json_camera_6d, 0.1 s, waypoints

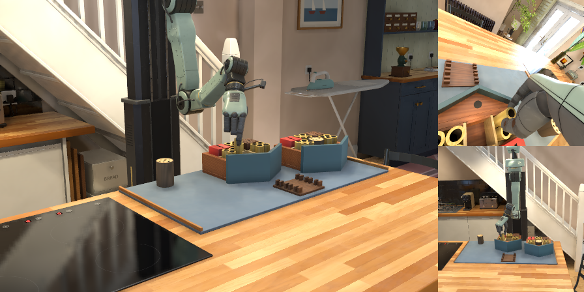R 68 -23 1772, 0 97 26, -9 26 -96, 12, tips 20 34 149, 21 76 150, 9 53 80, -13 50 72. Base. Camera 1494, 0 -97 -25
{"arm": {"position": [0.068, -0.023, 1.772], "rotation": [0.996, 0.026, -0.090, -0.093, 0.261, -0.961], "gripper": 0.012, "thumb": [0.020, 0.034, 0.149], "index": [0.021, 0.076, 0.150], "middle": [0.009, 0.053, 0.080], "ring": [-0.013, 0.050, 0.072]}, "base": [0.000, 0.000, 0.000]}

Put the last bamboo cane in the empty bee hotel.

{"arm": {"position": [0.068, -0.018, 1.773], "rotation": [0.996, 0.016, -0.091, -0.092, 0.249, -0.964], "gripper": 0.000, "thumb": [0.020, 0.040, 0.147], "index": [0.021, 0.070, 0.149], "middle": [0.008, 0.053, 0.080], "ring": [-0.013, 0.049, 0.072]}, "base": [0.000, 0.000, 0.000]}
